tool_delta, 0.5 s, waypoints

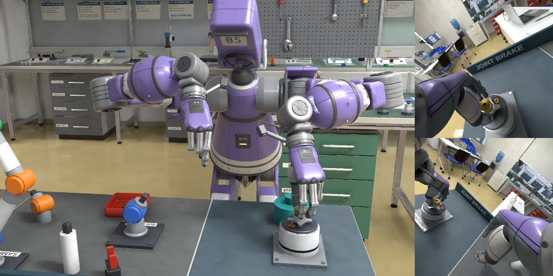R -15 348 1011, 0 100 0, 12 0 -99, 22, tips 15 21 124, 15 72 126, 6 43 74, -10 40 66. L 206 447 935, -1 100 1, -19 -1 98, 36, tips 15 -21 125, 24 -72 126, 6 -72 125, -10 -40 66. Base. Camera 558, 0 29 96, 100 1 0

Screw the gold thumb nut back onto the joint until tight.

R500500501500500500499t500500500i500500500m499501500r500500500 L500499500501499373501t500500500i500500500m500500500r500500500 B500500500
